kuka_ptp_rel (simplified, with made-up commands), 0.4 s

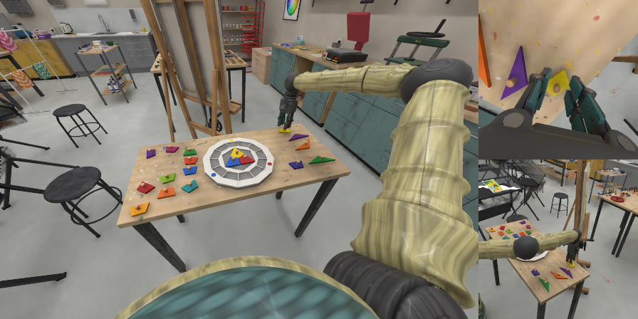R joints 127 54 36 79 -65 -73 -92, 807 -576 858, 0 0 -100, 97 23 0, 36. Torso joints 495. Base. Head -21 43. Camera 128 -31 1348, 68 -26 -68, -36 -93 0

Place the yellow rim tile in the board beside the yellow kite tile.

PTP_REL {A1 -0.29, A2 -0.04, A3 -0.05, A4 -0.16, A5 0.04, A6 0.27, A7 -0.13}
